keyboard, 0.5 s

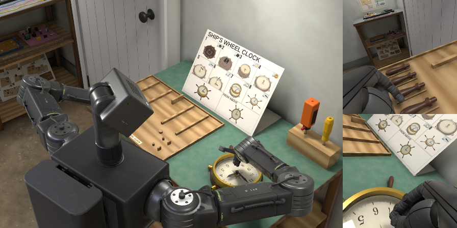R 224 1191 1196, -19 98 7, 34 0 94, 0, tips 14 41 103, 20 46 105, 5 37 102, -9 37 47, -18 35 42. L -231 1210 1529, 36 88 30, 64 -1 -77, 13, tips 12 -22 105, 13 -57 106, 5 -37 62, -9 -34 56, -18 -33 50. Base. Camera 2054, 0 63 78, 100 1 0

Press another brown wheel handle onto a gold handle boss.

L> a4 f17 w5
